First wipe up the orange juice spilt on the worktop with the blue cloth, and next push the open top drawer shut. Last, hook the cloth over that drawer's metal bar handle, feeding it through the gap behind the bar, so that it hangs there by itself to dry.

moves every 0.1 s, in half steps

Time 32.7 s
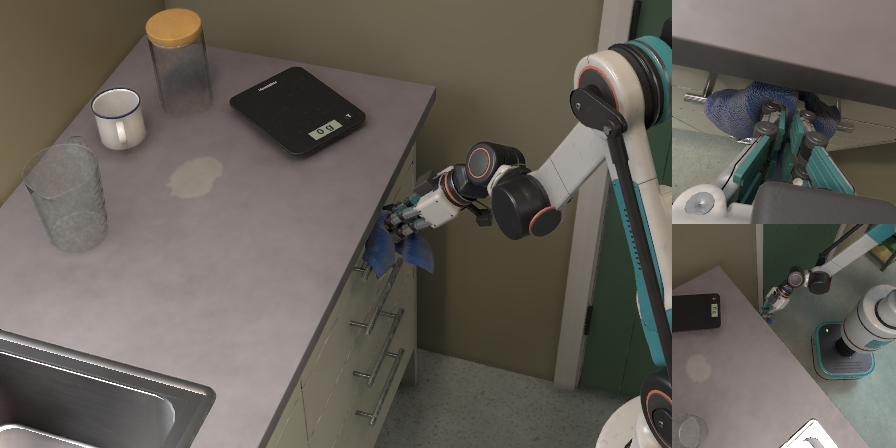C544 R505845602437574525538500593005e575713521

hold
R501498497500498500500
hold
hold
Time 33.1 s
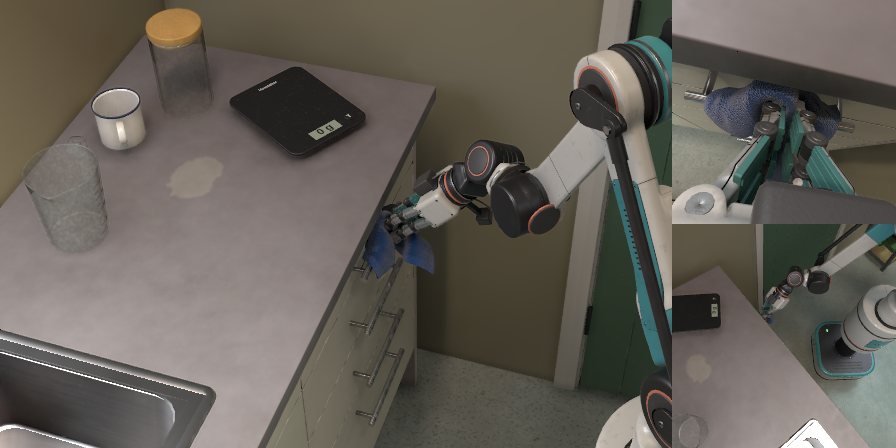C544 R505845602438574525537500593005e575713521

hold
hold
hold
hold
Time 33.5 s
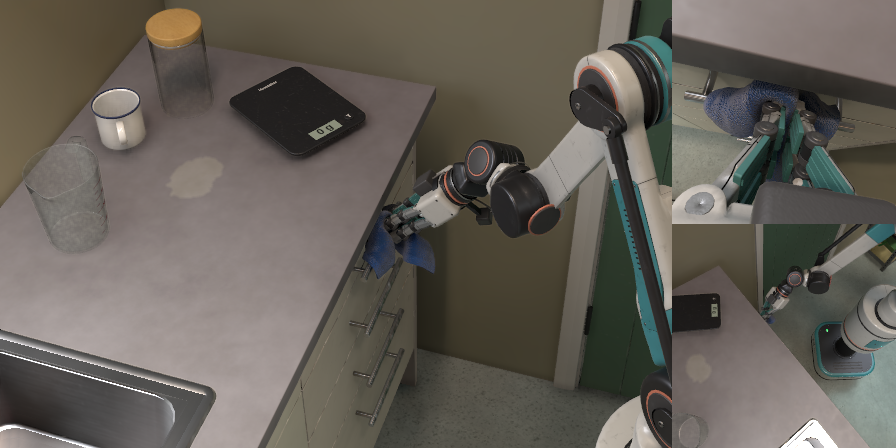C544 R505845602438574525537500593005e575713521

hold
R509488494499504507500
R519476493495508515500
R530462488490514523500
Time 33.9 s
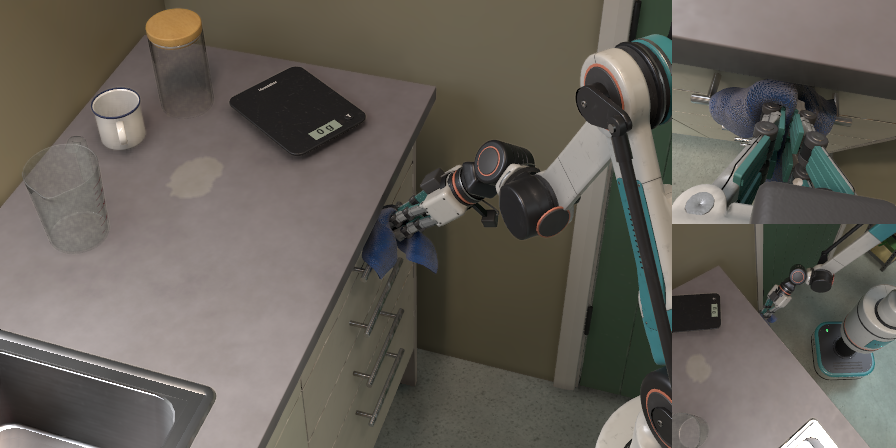C544 R508842601433570526541506591005e576712521

R534454489487520531500
R532458489482524531500
R529468491479524528500
R525472492475524525500
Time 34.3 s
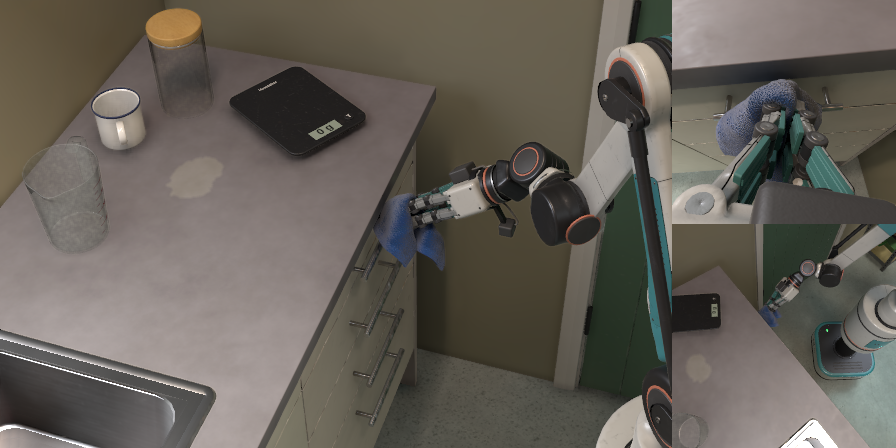C544 R515833599424558530553528580005e582709518

R523476493475526523500
R523476493475526523500
R523476493475524525500
R524476495475524523500
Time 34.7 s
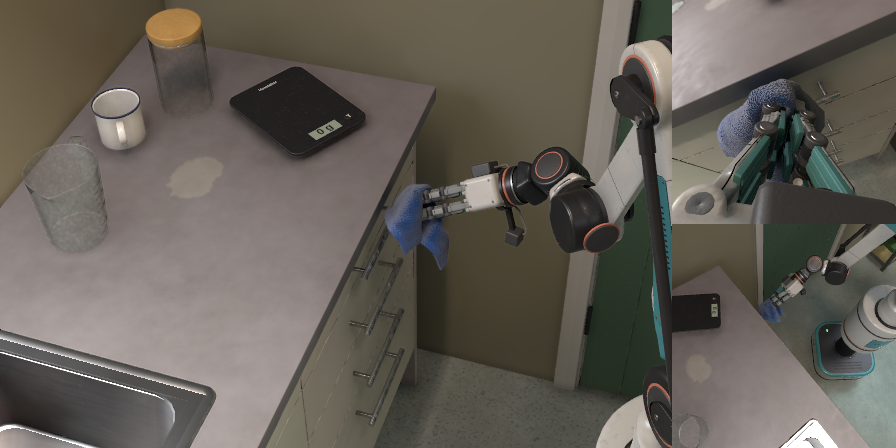C544 R520829597420550534559552561005e586708517

R522478496477524522500
R517482493481518518500
R511488496487512512500
R506492498494506507500
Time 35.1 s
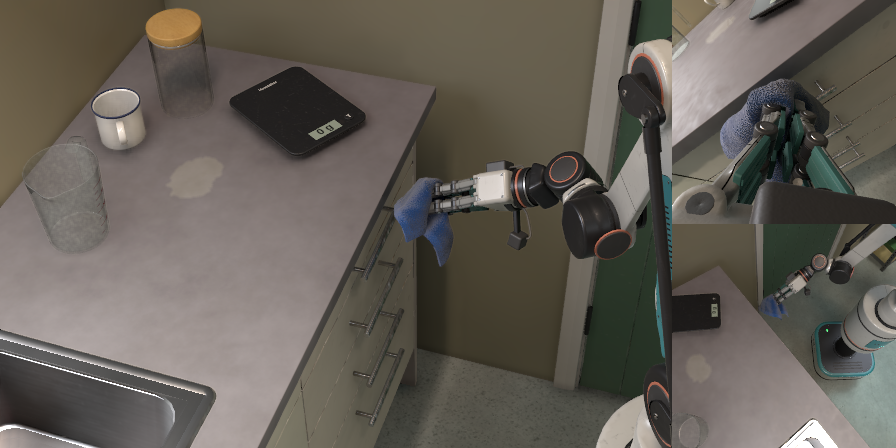C544 R523826597419545538559566547005e588707515

R504496499497504503500
R502498499498502501500
hold
hold
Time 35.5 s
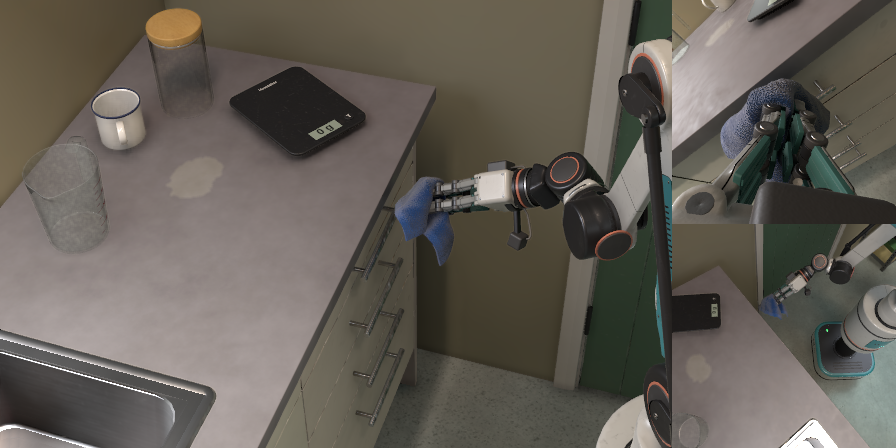C544 R523826597419545538559566546005e588707515

hold
hold
hold
R483498496502496499500
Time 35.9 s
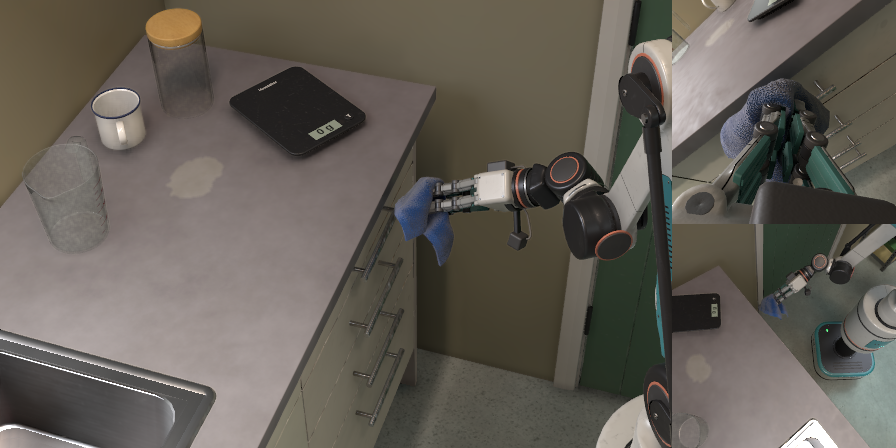C544 R523826597419545538559566546005e588707515

R463498493506490498500
R450504494507488495500
R448512493505488496500
R462530496494496500500
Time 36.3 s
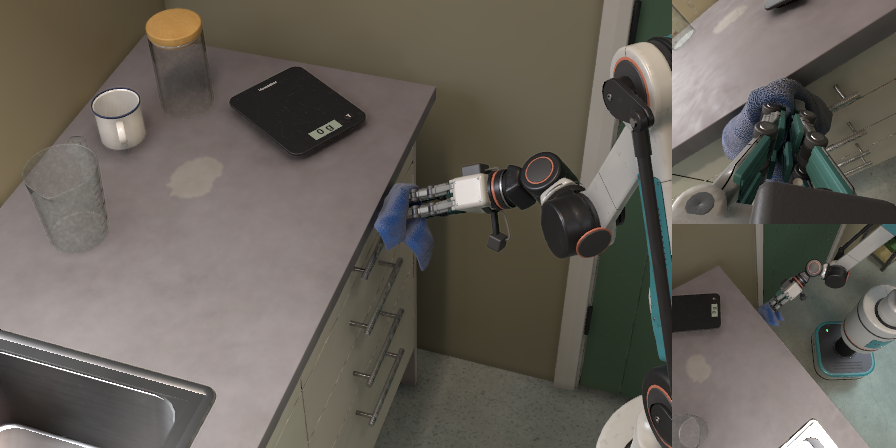C544 R512828596418547533557563553005e584708517

R478548500483504505500
R489554504482510503500
R493550509486514497500
R496534517504516483500
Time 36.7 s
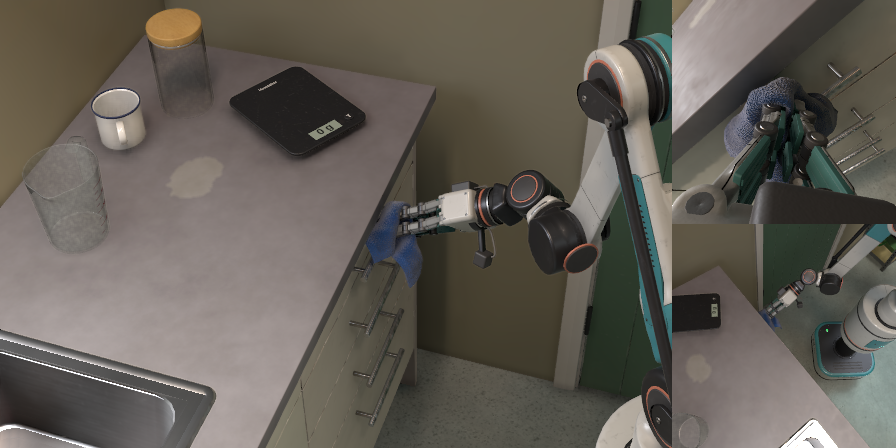C544 R510840598421550535561567541005e578715526

R497518525520518470500
R497506525528520463500
R497500525533516463500
R499498518533498465500
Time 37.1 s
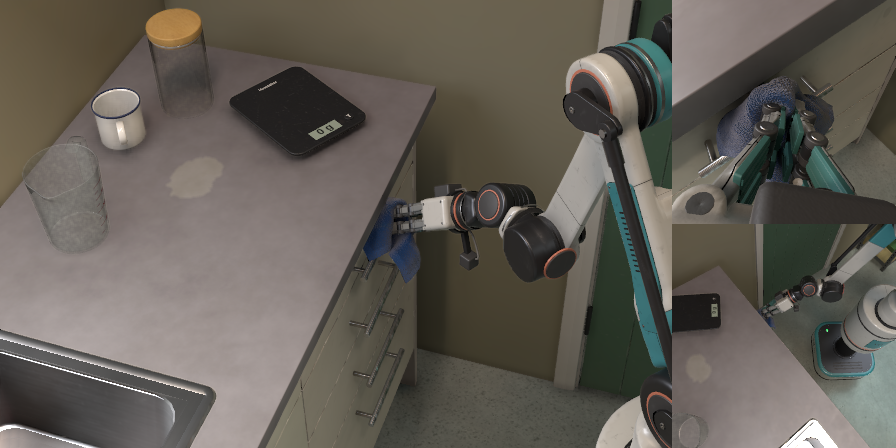C544 R508842604440559554580540546005e572714521

R501496508530480467500
R501496504528470467500
R501496502526464468500
R500498500520462470500
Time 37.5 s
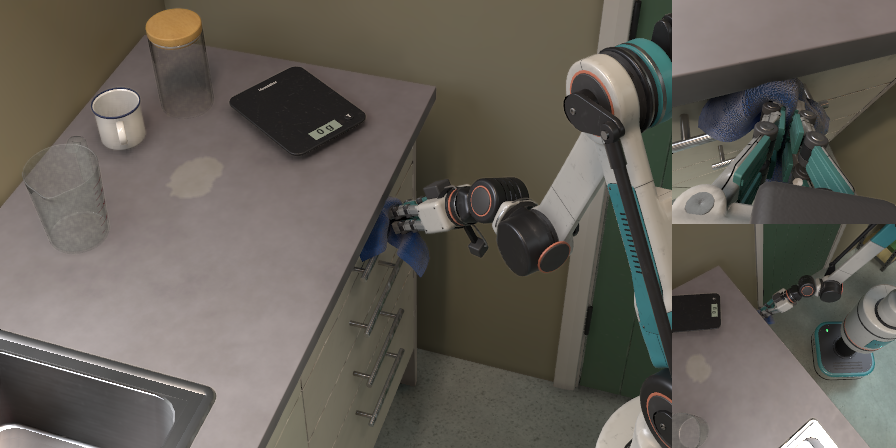C544 R509842605442563552572509569005e572713519

R497500497515460473500
R492504490504458477500
R490506485492456480500
R491504484489460483500
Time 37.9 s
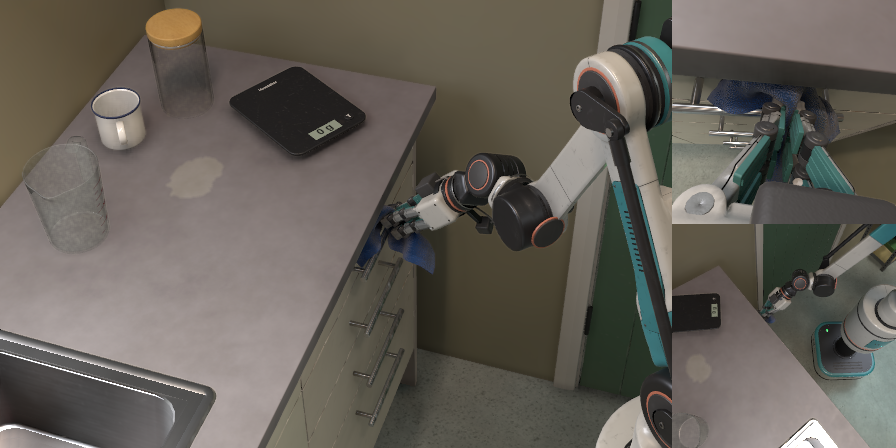C544 R507844603440573533547498588005e574712519

R492502486490468487500
R494500491493482492500
hold
hold
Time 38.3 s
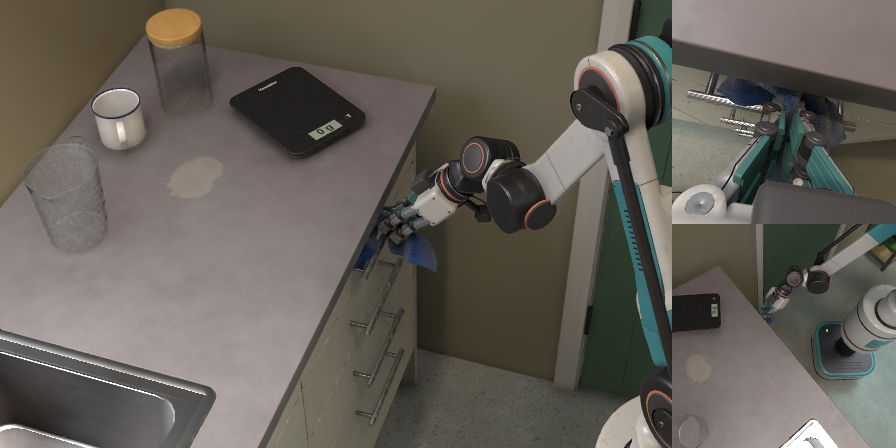C544 R505844601440577523537500593005e574712520

hold
hold
hold
hold
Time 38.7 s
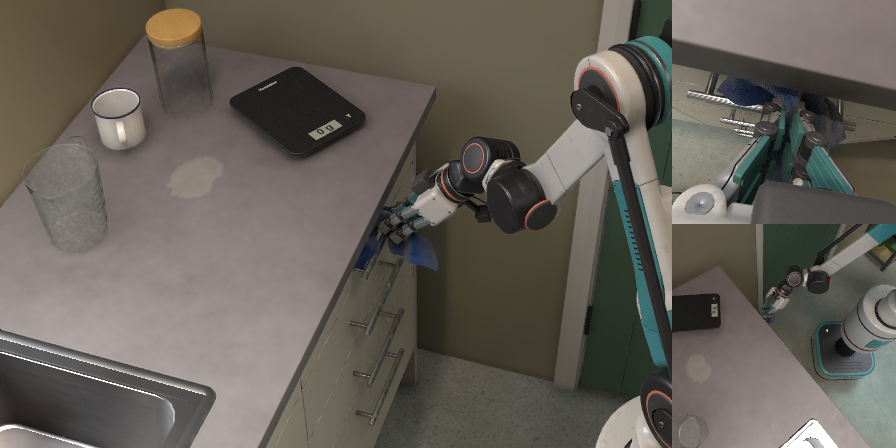C544 R505844601440577524537500593005e575712520

hold
hold
R497500499
R496504500
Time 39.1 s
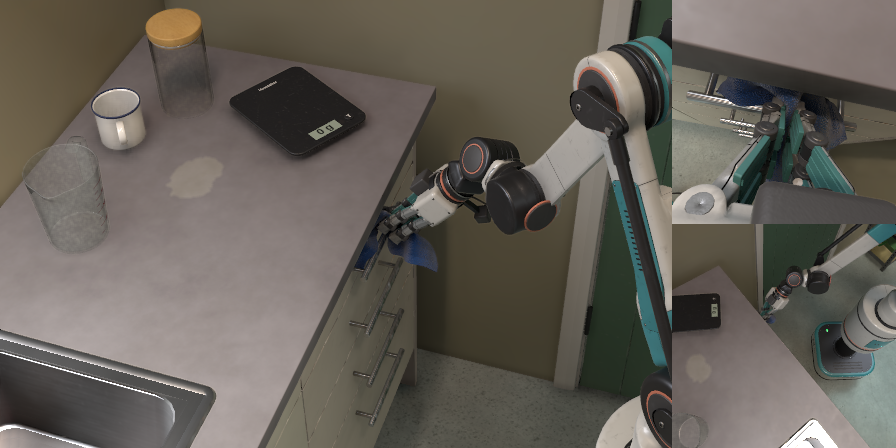C544 R505845601440577524537500593005e574712520

R494506502
R494504502
R494504500
R494504500
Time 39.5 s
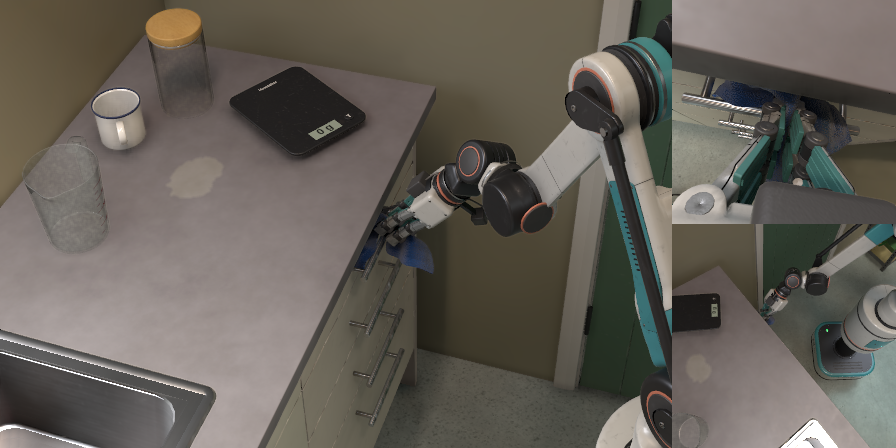C544 R504846602441577524537500593005e573714522

R494504502
R502498499
R501496497
hold
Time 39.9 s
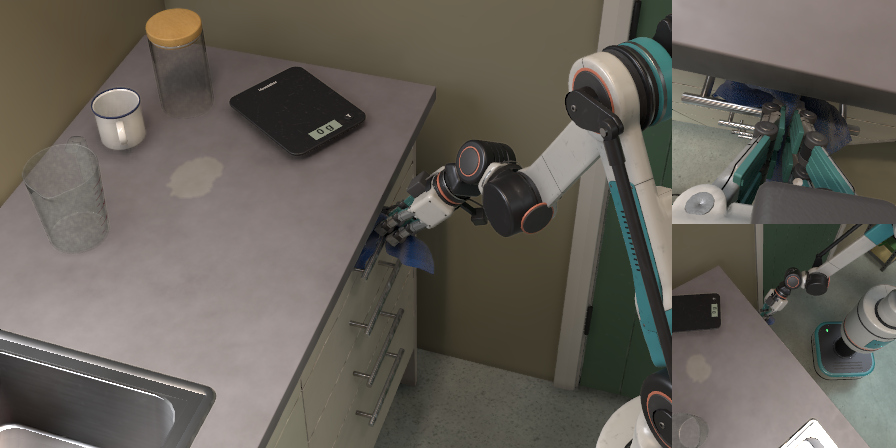C544 R504846602441577524537500593005e573714522

hold
hold
hold
hold
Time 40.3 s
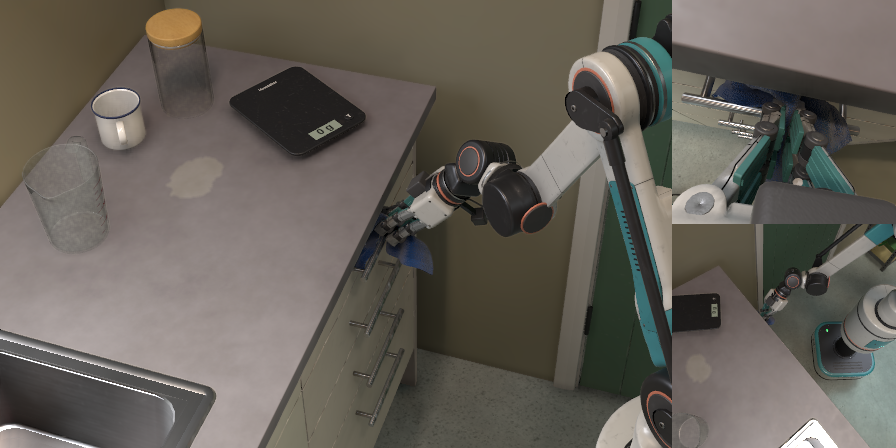C544 R504846602441577524537500593005e573714522

hold
R497500499501498502510
R497500499501498502521
R499500498500500500500
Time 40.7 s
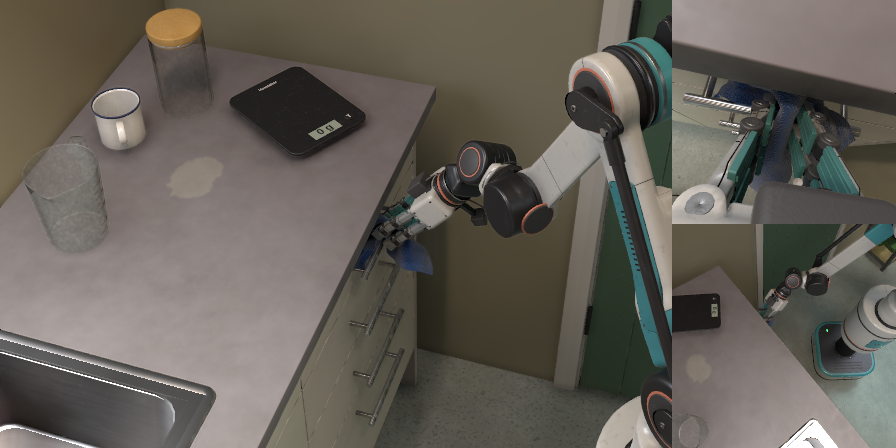C544 R504846602440576524537500593026e573714522

R497500499500500500520
R499498498
R499498498500500500525
hold
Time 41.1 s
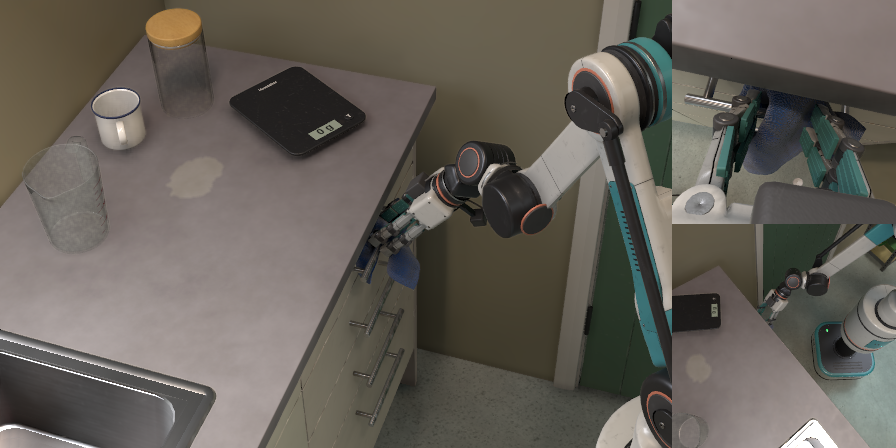C544 R503846601440577523537500593062e573714522

R499500498500500500522
R499500496
R497502497500500500517
R497502499
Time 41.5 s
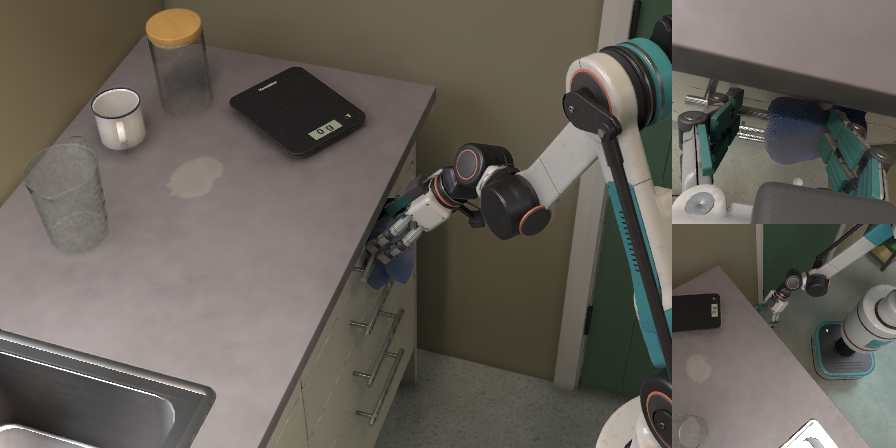C544 R503847601440577524537500593090e572714522

R497502499500500500512
R495502498
R495502498
R497502499
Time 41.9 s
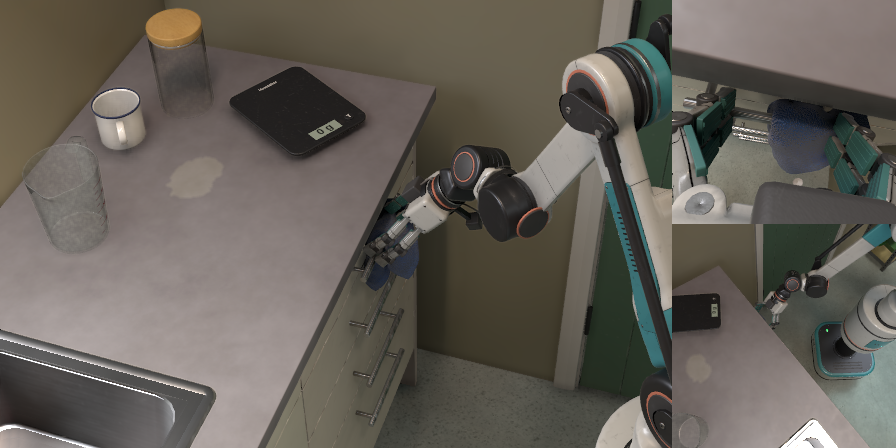C544 R502848601440577524537500593100e572715522

R497502499
hold
hold
hold
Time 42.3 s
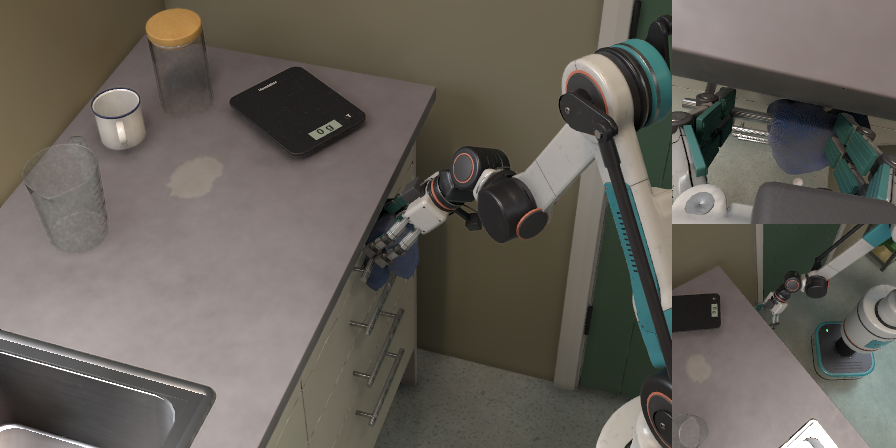C544 R502848601441577524537500593100e571715522

hold
R503494497
R507492495
R501498497
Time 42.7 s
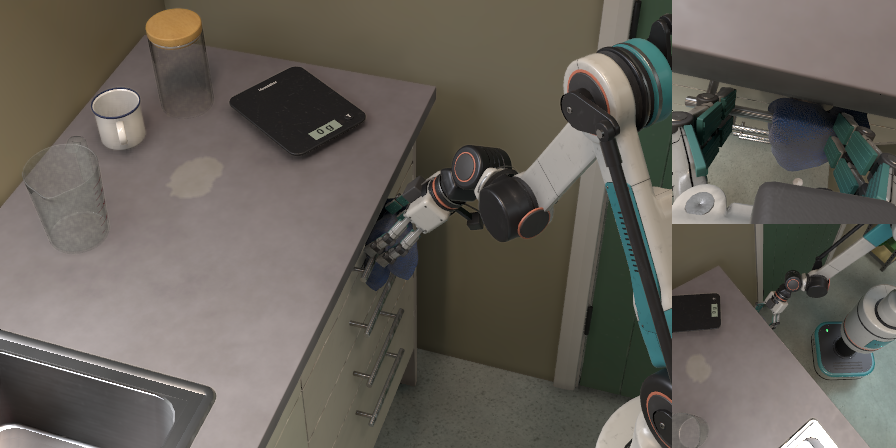C544 R502848601440577524537500593100e572714522

R496504500
hold
R497500499
hold
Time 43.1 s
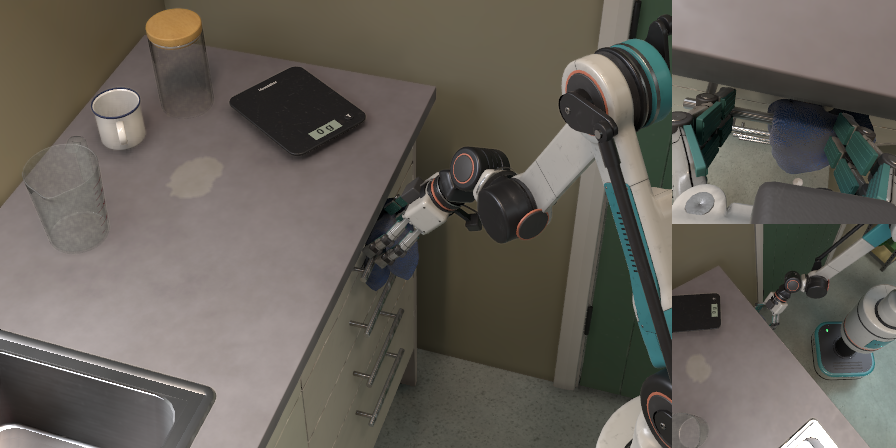C544 R502848601441577524537500593100e571715522

hold
hold
R510484494
R518474491
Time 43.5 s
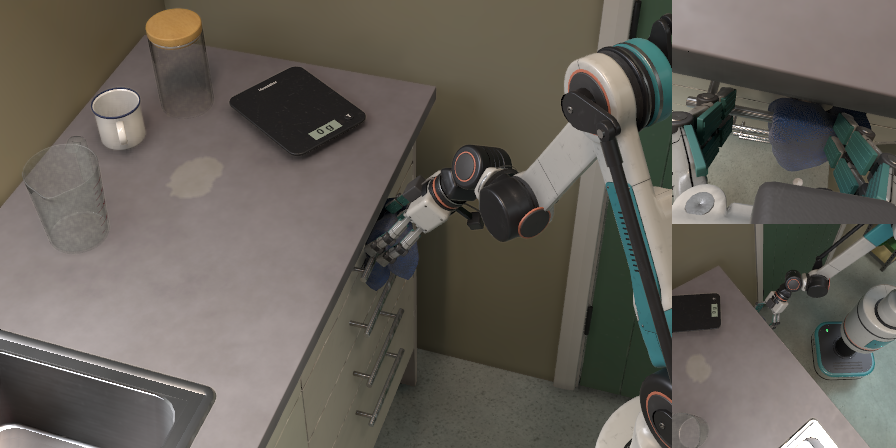C544 R503846600441577524537500593100e572714521

R505492496
R487516505
R486518508
R496504501
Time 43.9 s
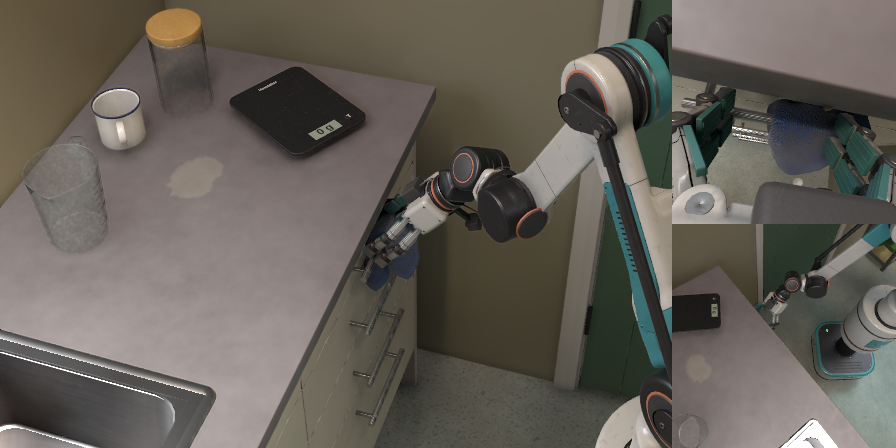C544 R502848601440577524537500593100e571715523

hold
hold
hold
R503494497
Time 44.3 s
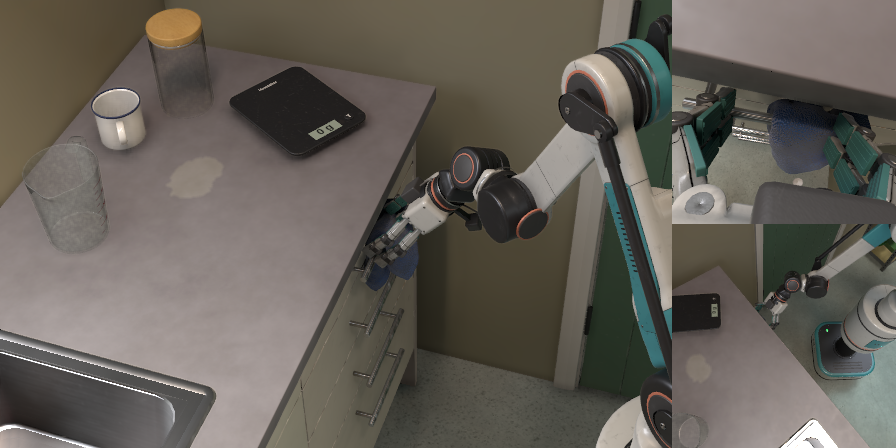C544 R502848601441577524537500593100e571715522

R509488494
R518476491
R530464488
R543450483
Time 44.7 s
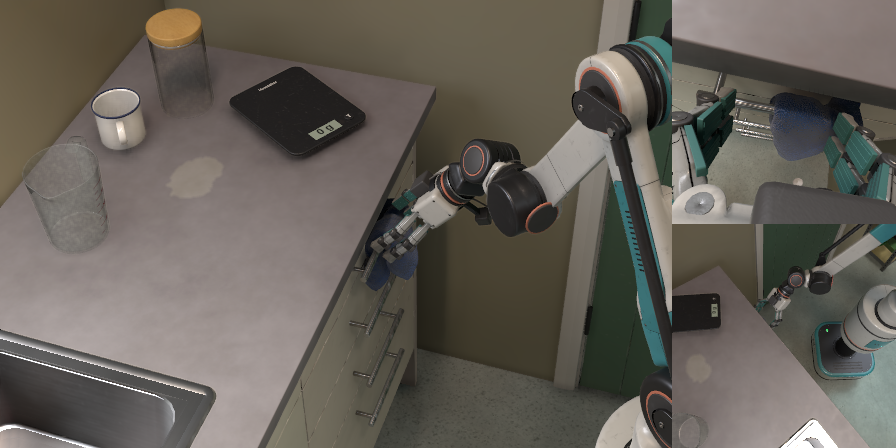C544 R506842599440577523537500593100e575711519

R552440479
R556436478
R556436478
R556436478
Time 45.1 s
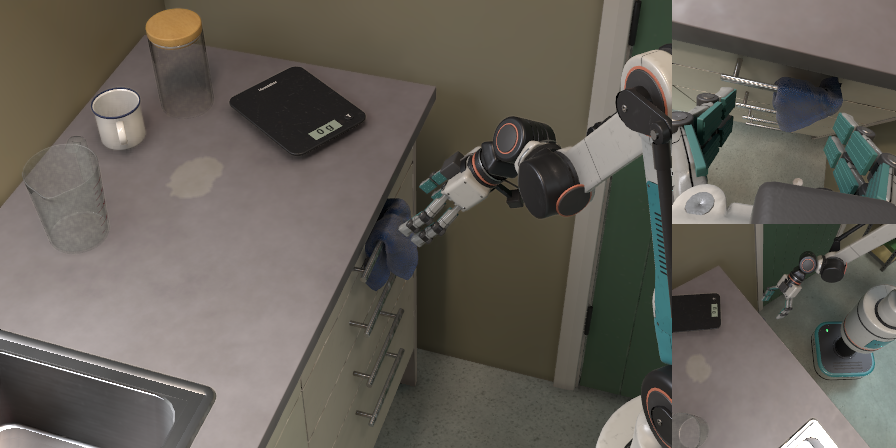C544 R519829594440577523537500593100e584703505

R553440477
R542452481
R530464488
R515480494
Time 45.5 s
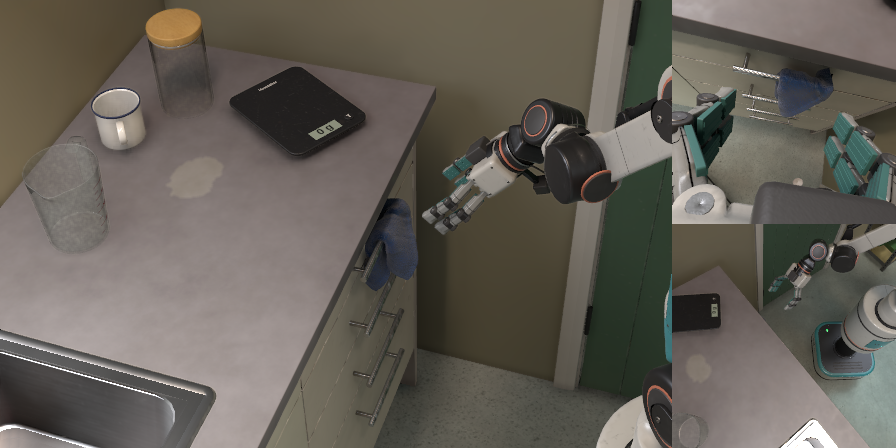C544 R527819591440577523537500593100e591698493

hold
hold
hold
hold
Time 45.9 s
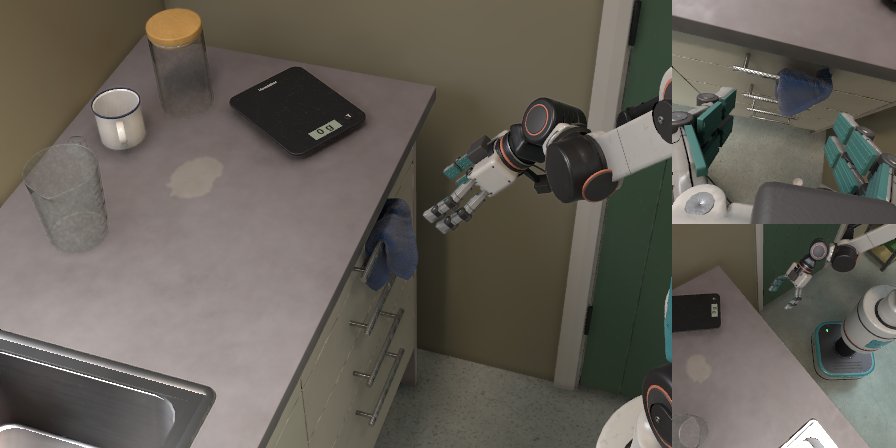C544 R527819591440577523537500593100e592698492

hold
hold
hold
hold
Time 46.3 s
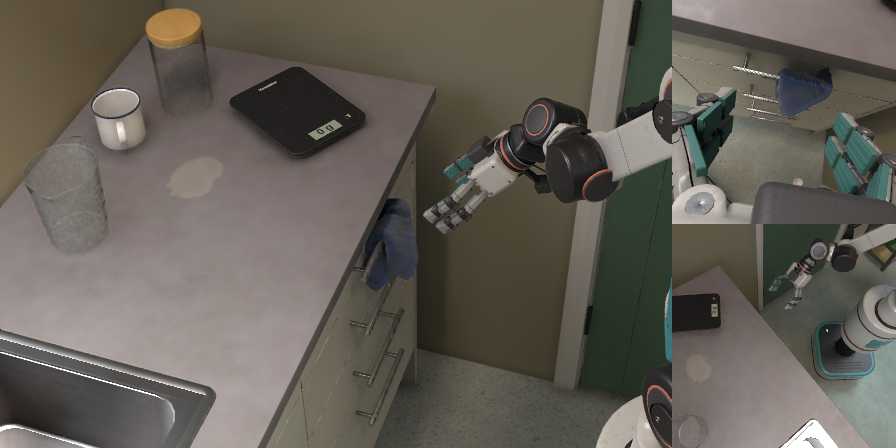C544 R527819591440577523537500593100e592698492

hold
hold
hold
hold
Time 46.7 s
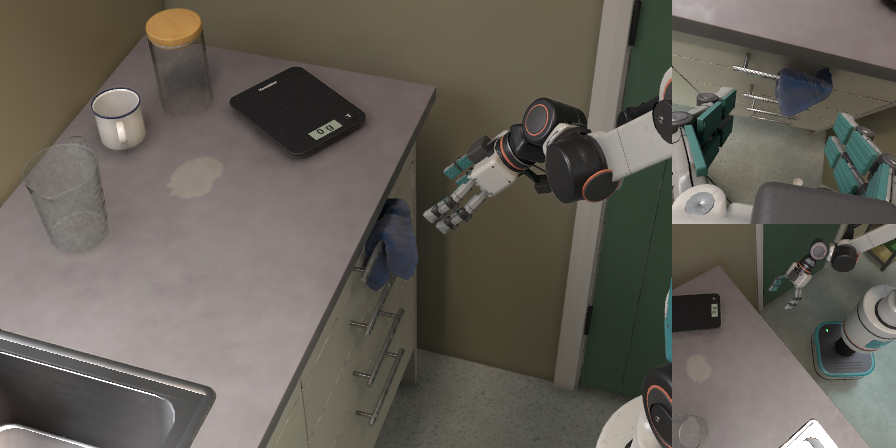C544 R527819591440577523537500593100e592698492

hold
hold
hold
hold
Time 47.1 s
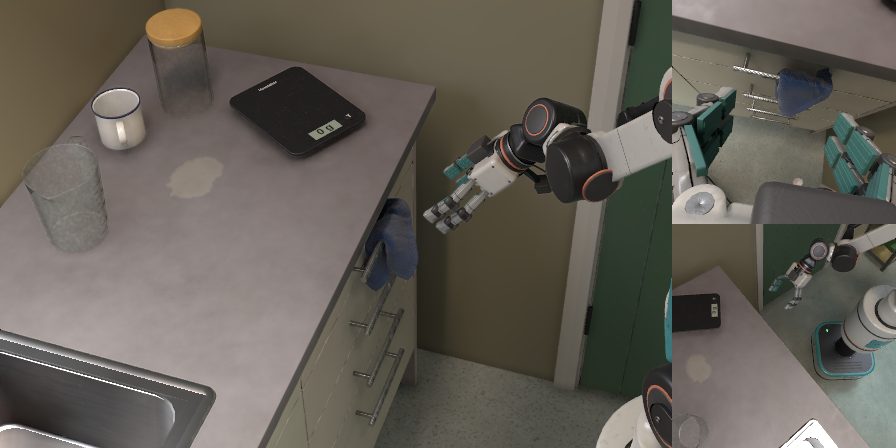C544 R527819591440577523537500593100e592698492

done
